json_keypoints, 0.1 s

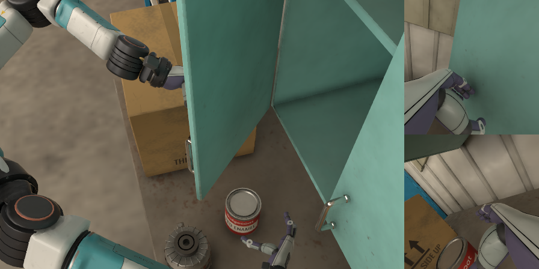R 475 -405 159, 28 92 -26, 96 -29 0, 93, tips 15 -24 115, 21 118 111, 4 119 115, -12 120 111, -29 114 89. L 444 -263 565, -14 -80 -58, -99 17 0, 50, tips 15 -15 122, 21 -80 123, 4 -80 123, -12 -81 119, -27 -82 106. Camera 32 -644 1231, 42 44 -80, 69 -72 -4
{"right": {"points": [441.8, -515.5, 190.6, 420.7, -388.5, 158.9, 529.1, -420.8, 158.9], "thumb": [14.9, -24.2, 115.1], "index": [21.3, 117.6, 110.7], "middle": [4.0, 118.7, 114.6], "ring": [-12.0, 119.8, 110.7], "little": [-28.7, 114.0, 88.7]}, "left": {"points": [460.3, -166.7, 635.0, 409.4, -257.0, 565.1, 478.6, -268.8, 565.2], "thumb": [15.2, -14.8, 121.6], "index": [21.2, -80.2, 123.0], "middle": [3.9, -79.8, 123.1], "ring": [-12.3, -80.7, 119.3], "little": [-27.4, -82.1, 106.3]}}

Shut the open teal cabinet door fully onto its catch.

{"right": {"points": [441.7, -515.9, 190.7, 420.5, -388.8, 159.0, 528.9, -421.1, 159.1], "thumb": [14.6, -24.4, 114.9], "index": [21.3, 117.5, 110.7], "middle": [4.0, 118.7, 114.5], "ring": [-12.0, 119.9, 110.6], "little": [-28.6, 114.0, 88.7]}, "left": {"points": [453.4, -204.0, 630.1, 413.8, -303.3, 565.2, 483.9, -306.5, 565.4], "thumb": [15.3, -14.7, 121.6], "index": [21.3, -80.0, 123.0], "ring": [-12.3, -80.8, 119.2], "little": [-27.3, -82.3, 106.5]}}
